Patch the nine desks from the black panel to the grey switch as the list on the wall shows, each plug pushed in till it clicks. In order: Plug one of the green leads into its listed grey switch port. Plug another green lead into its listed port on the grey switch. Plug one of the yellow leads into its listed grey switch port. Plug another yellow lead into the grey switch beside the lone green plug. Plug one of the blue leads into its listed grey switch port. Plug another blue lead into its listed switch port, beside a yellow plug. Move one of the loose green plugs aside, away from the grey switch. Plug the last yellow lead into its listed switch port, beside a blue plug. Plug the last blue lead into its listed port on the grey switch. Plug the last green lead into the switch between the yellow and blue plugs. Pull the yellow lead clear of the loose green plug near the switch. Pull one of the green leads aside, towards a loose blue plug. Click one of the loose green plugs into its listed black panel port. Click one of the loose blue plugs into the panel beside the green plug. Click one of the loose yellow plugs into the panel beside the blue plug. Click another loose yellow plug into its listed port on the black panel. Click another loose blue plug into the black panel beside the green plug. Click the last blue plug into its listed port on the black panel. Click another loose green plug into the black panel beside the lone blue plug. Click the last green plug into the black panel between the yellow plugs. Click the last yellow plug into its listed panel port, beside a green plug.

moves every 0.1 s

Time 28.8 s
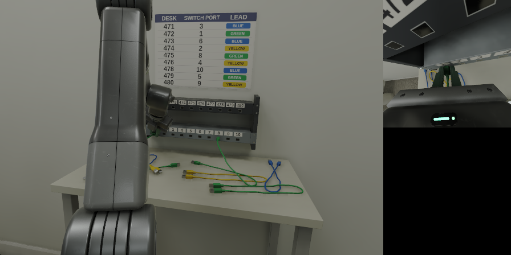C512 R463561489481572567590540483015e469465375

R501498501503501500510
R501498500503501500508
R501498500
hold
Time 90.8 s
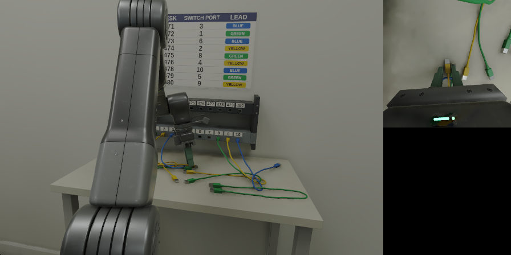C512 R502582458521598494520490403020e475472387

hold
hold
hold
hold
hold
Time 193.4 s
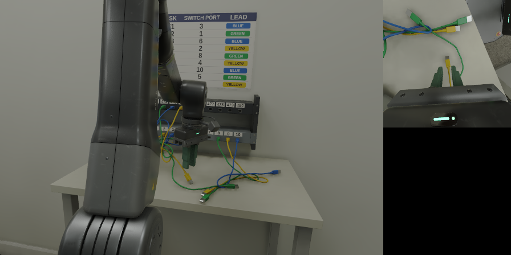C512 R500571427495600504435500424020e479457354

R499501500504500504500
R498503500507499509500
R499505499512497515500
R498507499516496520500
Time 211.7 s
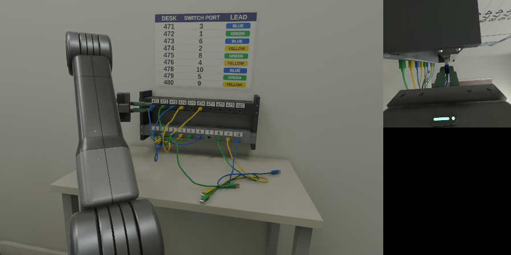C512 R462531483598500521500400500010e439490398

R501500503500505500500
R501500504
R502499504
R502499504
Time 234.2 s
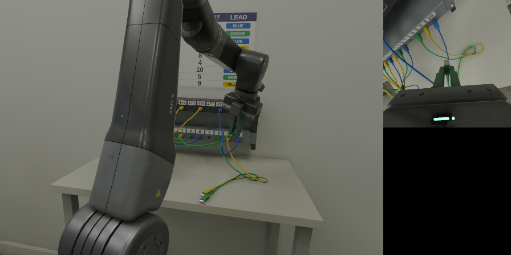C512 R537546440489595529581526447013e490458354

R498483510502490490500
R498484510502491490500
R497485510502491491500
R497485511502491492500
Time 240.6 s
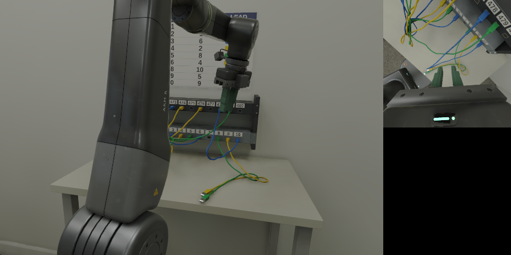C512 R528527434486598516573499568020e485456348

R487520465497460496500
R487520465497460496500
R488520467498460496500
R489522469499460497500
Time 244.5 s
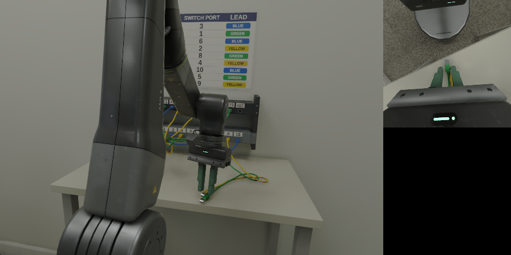C512 R513579400494599489415500552020e482456349

R500504499
R500504499
R499504499
R499504499
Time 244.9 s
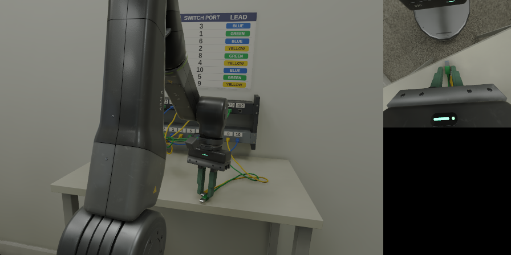C512 R513581400494599490415500552020e483457350

R500504499
R500504499
R500505499
R500505499
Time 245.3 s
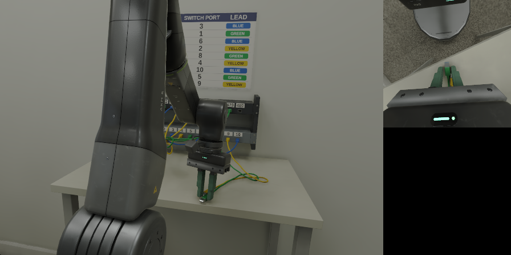C512 R512583400494599490415500552020e483457352

R500505500
R500503501
R501501502
R502500503
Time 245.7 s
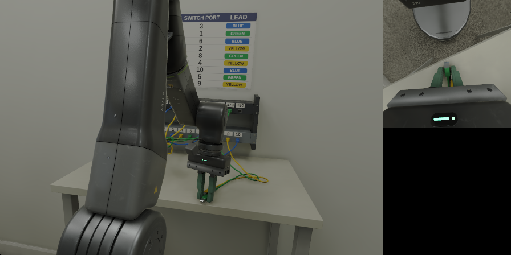C512 R513584400494599490415500552020e484457354

R502500503
R502500503
hold
hold
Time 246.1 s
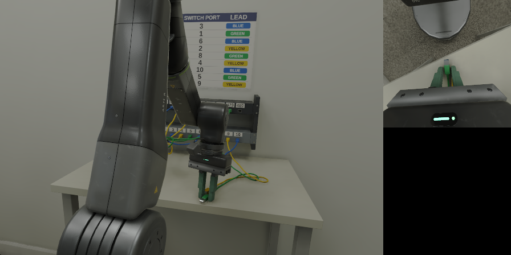C512 R514584402494599489415500552020e484458355

hold
R500499499500500501480
hold
hold
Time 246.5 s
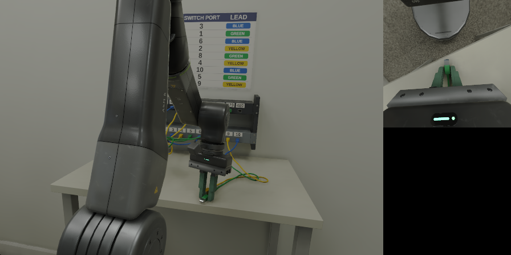C512 R514584401493599489415499552013e484458355

hold
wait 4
R499495500
R499489499500501499500
R499481498500502499500
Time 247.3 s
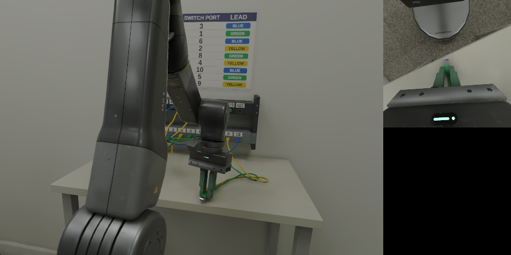C512 R513582401494599489415500553012e483457353

R498473498500503500500
R495467500500508500500
R493464502500514500500
R490464506500521500500
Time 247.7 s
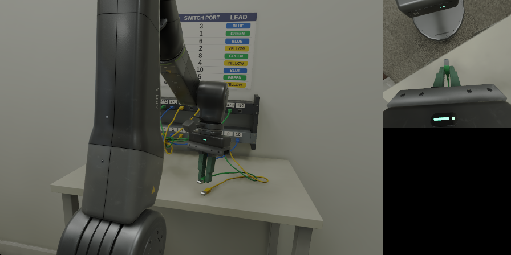C512 R511568402493599491422500563012e480455342

R488465510500529500500
R486467513500535500500
R486469516500537500500
R486471519500538500500
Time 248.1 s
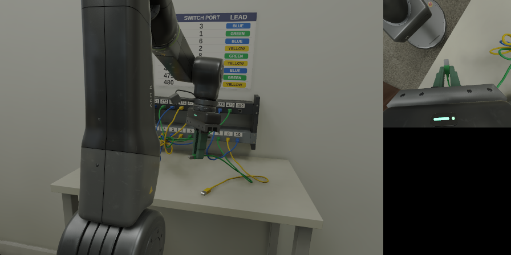C512 R506554407490599495462500593012e477454335

R487473522500539501500
R488475526501540501500
R489476529501540500500
R489477529500539500500
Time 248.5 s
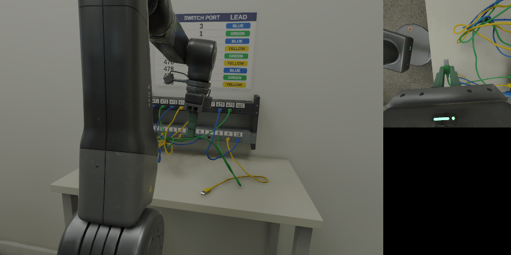C512 R500542419489599503521500598012e477454335

R490477530500539500500
R492478531500539500500
R493480532500539501500
R495483535501539501500
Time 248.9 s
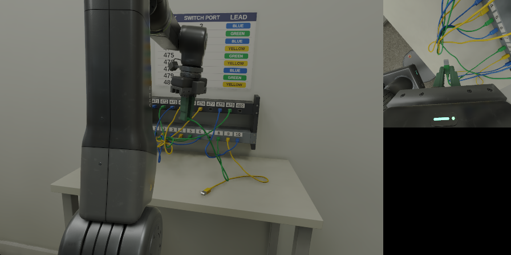C512 R497533433492599508572500569013e477454341

R496485537500539500500
R498488539500539500500
R500491540500538500500
R502496540500534500500
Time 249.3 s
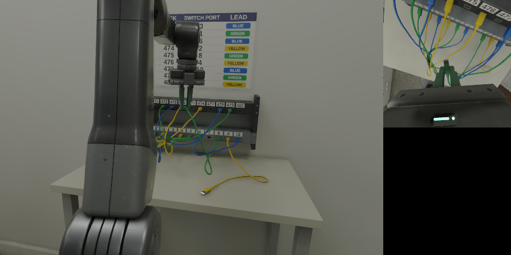C512 R496527450498599511599500517013e477457354

R503500538500528500500
R503503530501518500500
R503505520501509500500
R503505516501506500500
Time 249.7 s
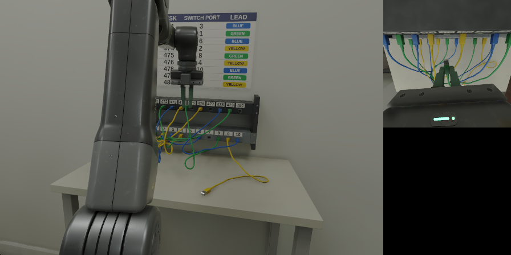C512 R497529464501599511599500487013e477462367

R503505516500505500500
R503506518500504500500
R504506519
R503505515
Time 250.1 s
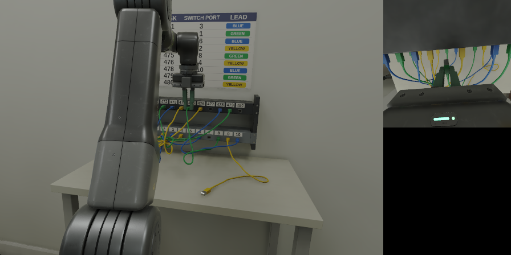C512 R499531472502599511598500481013e477466376

R502503509
R501500503
hold
hold
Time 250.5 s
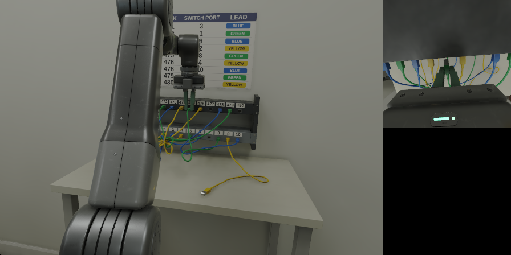C512 R499532475502599511598500482013e478467378

hold
hold
R500499498
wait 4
R501499500
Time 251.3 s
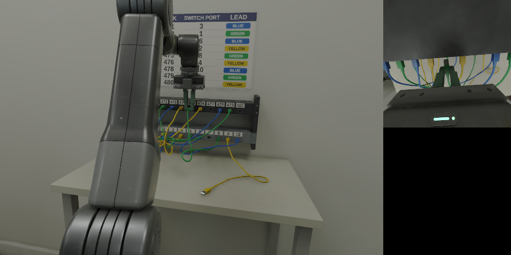C512 R499532475502599511598500482013e478467378

R502499502501501500500
R503499503
R502499504
R501499504
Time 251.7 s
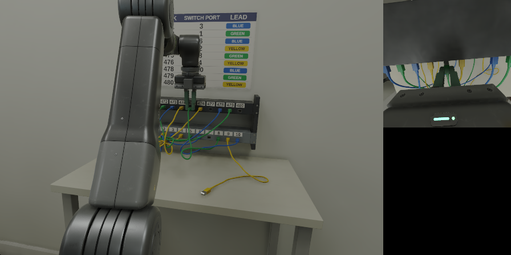C512 R500532477502599512598500481013e478468380

R501499504
R501499504
R501499504
R502499505
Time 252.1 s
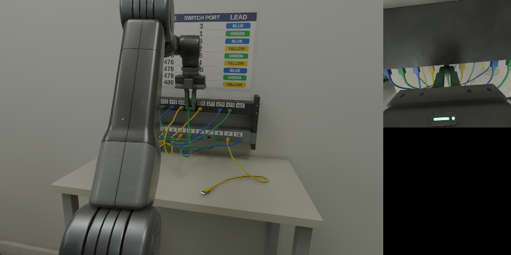C512 R500532479502599511598500481013e478469382

R502499507
R502499507
R502499508
R503499510
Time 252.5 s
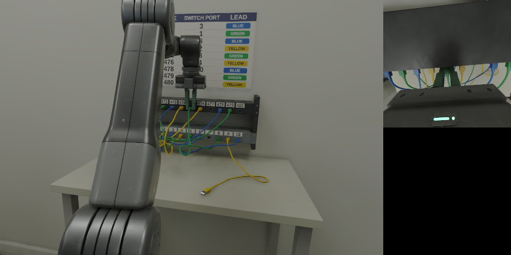C512 R500532480502600509598500481012e478471384

R503499512
R503499512
hold
hold
R502499504
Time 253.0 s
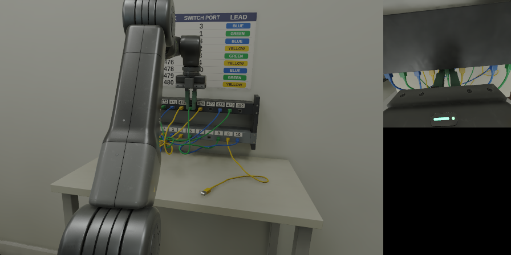C512 R501532481502600509598500481012e479472386

R501499501503500499510
R501499500503500499508
hold
hold
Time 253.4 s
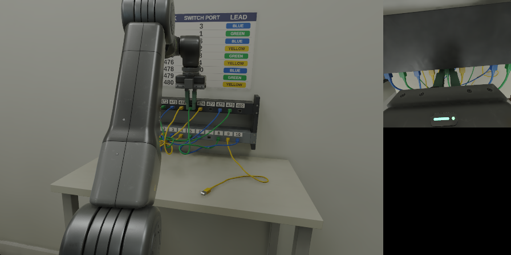C512 R501532481502599511598500481012e478470384

hold
hold
hold
hold
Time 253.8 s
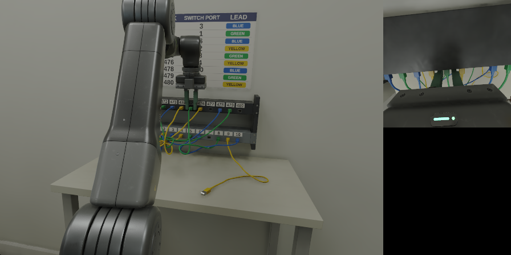C512 R501532481503599512598500481020e478470384

hold
R500497496
R499493494500499500500
R499488488500497500500
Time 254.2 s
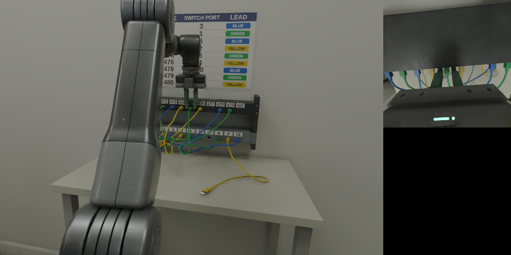C512 R501531480503599512598500481020e478470382

R500485481500494500500
R502483470499487500500
R504484461499479500500
R506487453499471500500
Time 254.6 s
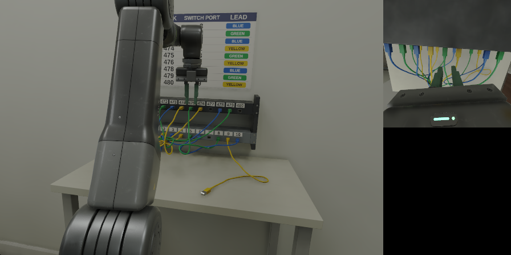C512 R501525468500599512600499501020e478463371

R508492449498465500500
R510500451498463500500
R511506455499462500500
R512512460499461499500
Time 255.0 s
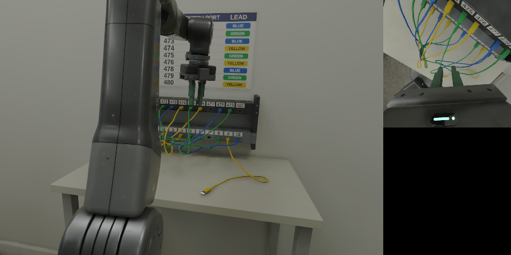C512 R505524447495599509584500554020e479457354

R513517464499461499500
R514519466499461499500
R514519466499461499500
R513521467499461499500
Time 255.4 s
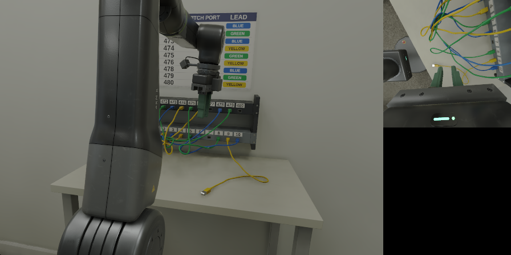C512 R511533432492600504540500592020e480455346

R512523469500462499500
R509527474500462499500
R505531478500461500500
R503535483500461500500
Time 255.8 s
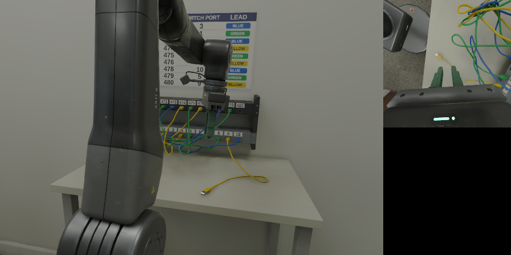C512 R515545420492600499482500598020e480455343

R501538486500462499500
R500539487500464499500
R500538488500468500500
R501534490500474500500
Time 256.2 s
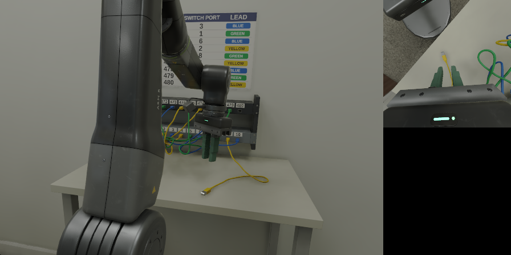C512 R515562414494600495434500575020e481456347

R502528493500481500500
R501520495500489500500
R500512497500494500500
R500505499
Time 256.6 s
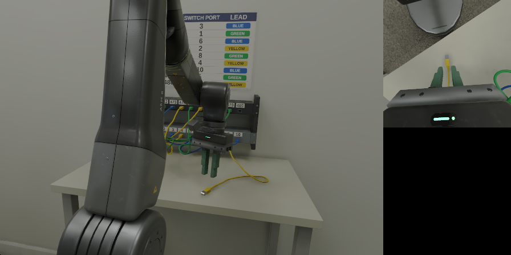C512 R516572412495600493420500560020e483457352

R500501499
hold
hold
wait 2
R500500500
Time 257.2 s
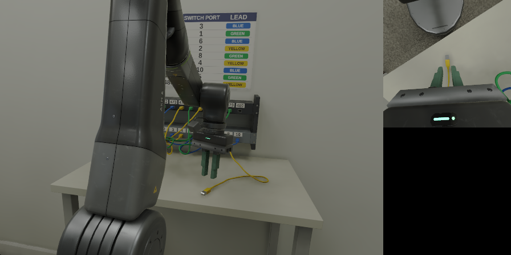C512 R516572412495600493420500560020e483457352

R500500501
hold
hold
hold
R499504499
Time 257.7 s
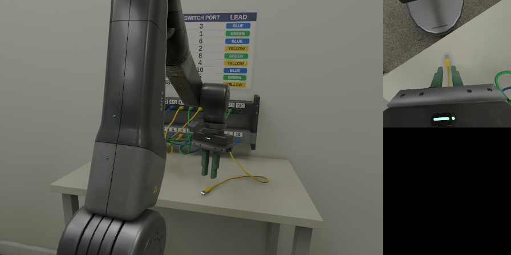C512 R516572412495600493420500560020e483457352

R498510499
R499516499
R499519499
R500519500
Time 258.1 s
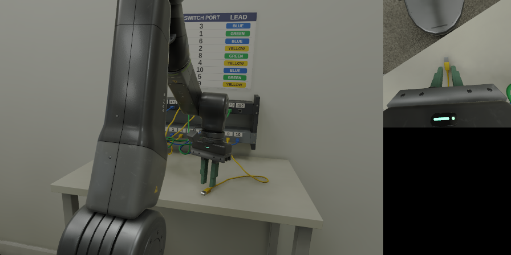C512 R515580412495600493420500560020e484458356

R500516500
R500512499
R500507499
hold
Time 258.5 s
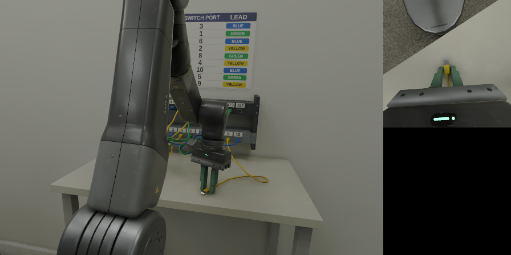C512 R515584412495600493420500560020e485460360

hold
R500499499500500500480
hold
hold
R499500500
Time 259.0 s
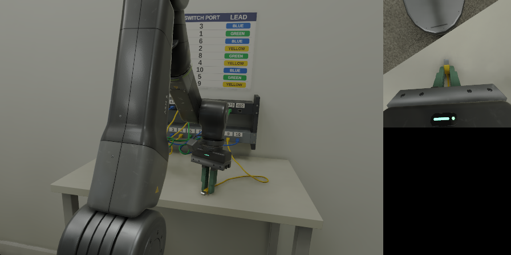C512 R515584412495600493420500560013e485460360

hold
hold
hold
R501495499
R503490499500502500500
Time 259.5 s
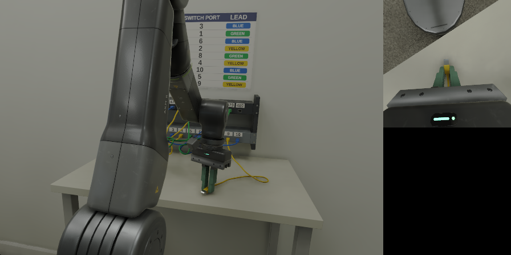C512 R515583412495600493420500560012e485459360

R505482499500505500500
R507475499500509500500
R509469501500515500500
R512467503499521500500
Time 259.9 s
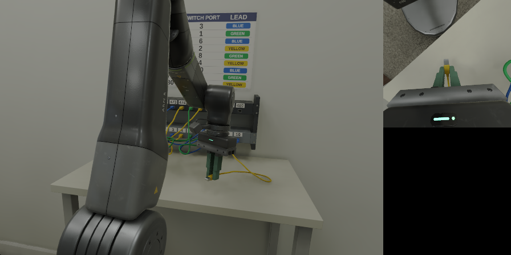C512 R519572413494600494432500574012e484457353

R511473504499522500500
R509480505500520500500
R508484506500518500500
R508484506500518501500
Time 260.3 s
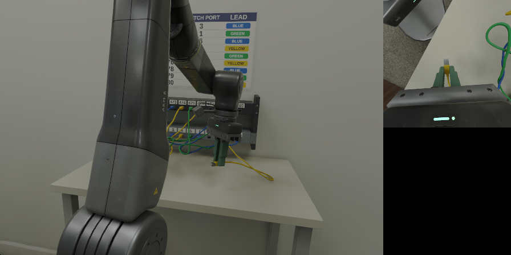C512 R523563415492600496458500591012e485457351

R508484505500519501500
R509484505500519500500
R509484506500518500500
R509483506500520500500
